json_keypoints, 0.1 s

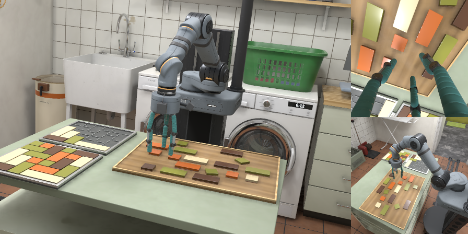R 574 28 59, 0 0 -100, 38 93 0, 71. Camera 1891 456 573, -92 -27 -27, -31 95 9
{"arm": {"points": [574.4, 27.9, 178.7, 557.0, -14.8, 58.9, 591.4, 70.0, 58.6]}}

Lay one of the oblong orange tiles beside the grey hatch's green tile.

{"arm": {"points": [581.4, 77.5, 175.7, 562.7, 36.5, 55.5, 600.7, 119.6, 56.0]}}
